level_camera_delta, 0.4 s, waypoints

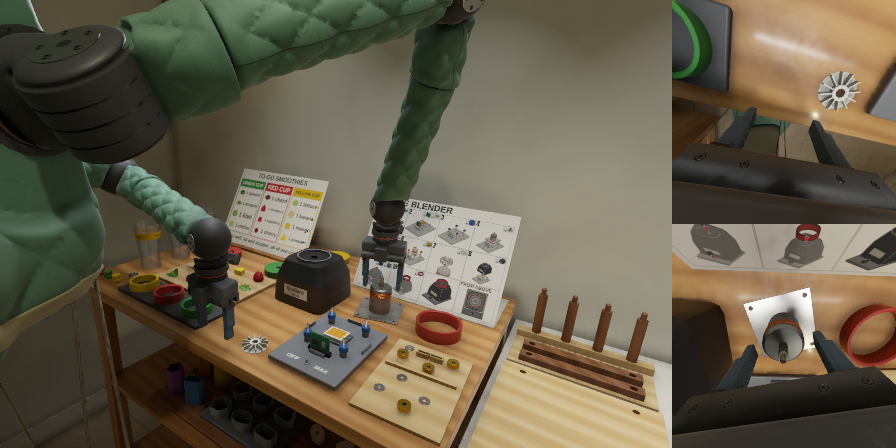R 138 442 951, 0 100 0, 95 0 -32, 78. L -253 476 767, 1 100 0, 84 -1 -54, 74. Base. Camera 524, 1 28 96, 100 -3 0

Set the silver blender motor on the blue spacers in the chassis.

R500527500500500500500 L500500500 B500500500
